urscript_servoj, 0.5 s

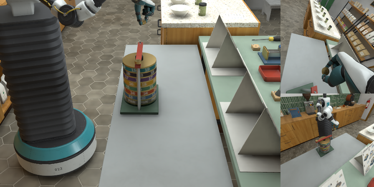R joints 48 43 79 61 -99 -35, 544 -454 343, 1 -1 -100, 81 58 0, 12, tips 15 28 124, 15 64 126, 7 45 63, -10 42 56, -22 42 51. Torso joints 400. Base. Camera 168 -1889 878, 20 82 -54, 97 -25 -2
servoj([0.8382, 0.7429, 1.3810, 1.0694, -1.7340, -0.6022])
rq_move(223)
set_thumb([0.015, 0.028, 0.124])
set_index([0.015, 0.064, 0.126])
set_middle([0.007, 0.045, 0.063])
set_ring([-0.010, 0.042, 0.056])
set_little([-0.022, 0.042, 0.051])
set_torso([0.400])
set_base([0.000, 0.000, 0.0000])

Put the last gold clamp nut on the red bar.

servoj([0.9622, 0.7726, 0.9977, 1.1452, -1.8560, -1.1612])
rq_move(255)
set_thumb([0.017, 0.049, 0.117])
set_index([0.018, 0.043, 0.119])
set_little([-0.021, 0.041, 0.051])
set_base([0.000, 0.000, -0.0001])
